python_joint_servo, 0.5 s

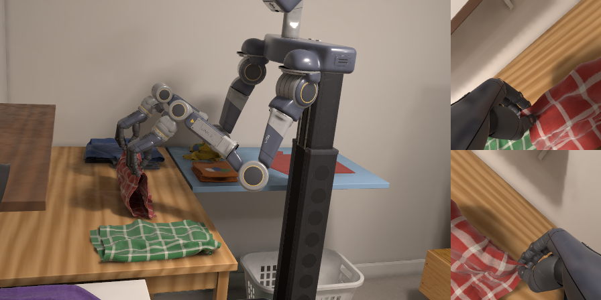R joints 14 25 -18 100 7 -83 3, 548 -181 973, 5 0 -100, 100 7 5, 0, tips 16 43 122, 21 56 126, 5 54 125, -13 47 122, -27 50 109. L joints 18 32 -44 98 5 -85 27, 544 99 973, 5 0 -100, -100 5 -5, 0, tips 20 -44 123, 23 -57 127, 4 -46 122, -13 -47 122, -28 -49 109. Torso joints 653. Base. Camera 751 1622 1493, -30 -92 -27, -96 28 9
right.servo_j([0.238, 0.439, -0.321, 1.739, 0.115, -1.455, 0.060])
right.gripper.move(0.000)
right.move_thumb(0.016, 0.043, 0.122)
right.move_index(0.021, 0.056, 0.126)
right.move_middle(0.005, 0.054, 0.125)
right.move_ring(-0.013, 0.047, 0.122)
right.move_little(-0.027, 0.050, 0.109)
left.servo_j([0.317, 0.560, -0.772, 1.708, 0.094, -1.476, 0.478])
left.gripper.move(0.000)
left.move_thumb(0.020, -0.044, 0.123)
left.move_index(0.023, -0.057, 0.127)
left.move_middle(0.004, -0.046, 0.122)
left.move_ring(-0.013, -0.047, 0.122)
left.move_little(-0.028, -0.049, 0.109)
torso.move(0.653)
base.move(0.000, 0.000, 0.000)

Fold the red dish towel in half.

right.servo_j([0.206, 0.542, -0.317, 1.490, 0.127, -1.394, 0.074])
right.move_thumb(0.019, 0.070, 0.108)
right.move_index(0.019, 0.033, 0.117)
right.move_middle(0.005, 0.044, 0.121)
right.move_little(-0.027, 0.049, 0.109)
left.servo_j([0.255, 0.645, -0.733, 1.467, 0.161, -1.389, 0.479])
left.move_thumb(0.019, -0.071, 0.108)
left.move_index(0.019, -0.035, 0.116)
left.move_middle(0.005, -0.044, 0.121)
